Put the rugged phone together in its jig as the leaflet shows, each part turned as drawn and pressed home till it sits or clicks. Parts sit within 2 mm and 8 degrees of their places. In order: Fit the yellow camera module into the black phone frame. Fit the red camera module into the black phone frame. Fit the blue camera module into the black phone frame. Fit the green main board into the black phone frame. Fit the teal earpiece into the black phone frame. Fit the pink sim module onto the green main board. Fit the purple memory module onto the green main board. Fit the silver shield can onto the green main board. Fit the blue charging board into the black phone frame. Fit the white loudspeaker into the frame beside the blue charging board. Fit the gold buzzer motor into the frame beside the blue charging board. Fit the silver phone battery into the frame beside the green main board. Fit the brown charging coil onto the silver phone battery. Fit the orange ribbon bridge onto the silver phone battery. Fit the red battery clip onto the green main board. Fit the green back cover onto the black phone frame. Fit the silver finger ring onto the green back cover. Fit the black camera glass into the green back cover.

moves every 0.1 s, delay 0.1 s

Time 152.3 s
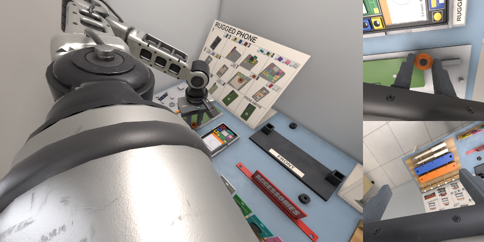C549 R585494185500600500460500592110e551473131 L515611342500600500404500474029e451525349 E566549

L534507470500509499500
L527507476500507499500
L518506484500505500500e528504505
L509504492
hold
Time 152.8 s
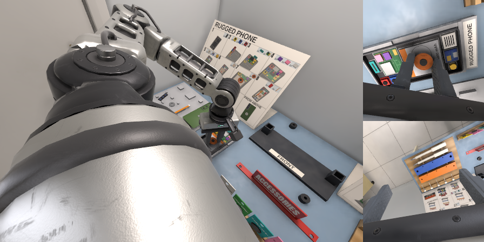C549 R585494185500600500460500592110e551473131 L531614328500600500401500489029e471530355 E566549

hold
hold
L499502500
L499504500500501500500
L500504500
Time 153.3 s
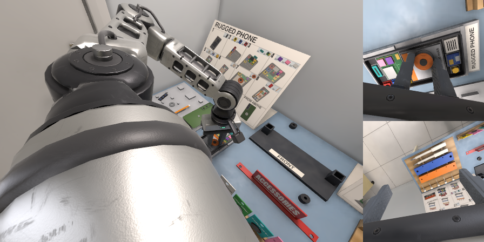C549 R585494185500600500460500592110e551473131 L531615327500600500401500489029e472530355 E566549

L500503500
L500503500
L500503500
hold
hold
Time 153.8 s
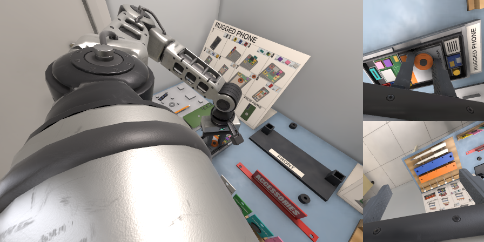C549 R585495185500600500460500592110e551473131 L532617327500600500401500490029e473531355 E566549

hold
L500501500500500500505
L500500500
hold
L500499500
L500496500
L500493500
